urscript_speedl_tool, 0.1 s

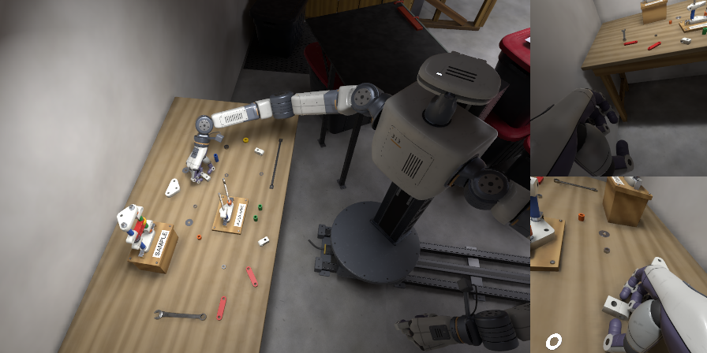R -291 1157 775, 22 94 -25, -64 -5 -77, 18, tips 16 24 106, 17 69 108, 6 44 74, -10 40 66, -22 39 59. L 357 1018 194, -11 94 33, 97 3 23, 16, tips 18 -26 107, 17 -68 108, 6 -44 74, -10 -40 66, -21 -39 59. Base. Camera 1157, -3 83 56, 100 4 0

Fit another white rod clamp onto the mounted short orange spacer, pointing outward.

speedl(in_tool([0.000, 0.000, 0.000, 0.00, 0.00, 0.00]), a=5) # right
rq_move(218) # right
set_thumb([0.009, 0.055, 0.001]) # right
set_index([0.004, -0.047, -0.001]) # right
set_middle([0.000, 0.000, 0.000]) # right
set_ring([0.000, 0.000, 0.000]) # right
set_little([0.000, 0.000, 0.000]) # right
speedl(in_tool([0.000, 0.000, 0.000, 0.00, 0.00, 0.00]), a=5) # left
rq_move(215) # left
set_thumb([0.000, 0.000, 0.000]) # left
set_index([0.000, 0.000, 0.000]) # left
set_middle([0.000, 0.000, 0.000]) # left
set_ring([0.000, 0.000, 0.000]) # left
set_little([0.000, 0.000, 0.000]) # left
set_base([0.000, 0.000, 0.00])
